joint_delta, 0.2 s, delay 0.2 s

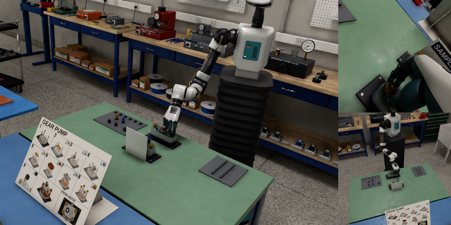R joints 8 17 99 15 -69 4, 491 -325 79, 0 1 -100, 100 -3 0, 21, tips 14 27 125, 24 63 126, 6 63 126, -10 40 66, -22 39 59. Torso joints 451. Base. Camera 1978 -21 905, -88 -20 -43, -26 96 9

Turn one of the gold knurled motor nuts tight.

R506437485326483675481t505535486i497486494m499485492r500500496l501501497 B500500500
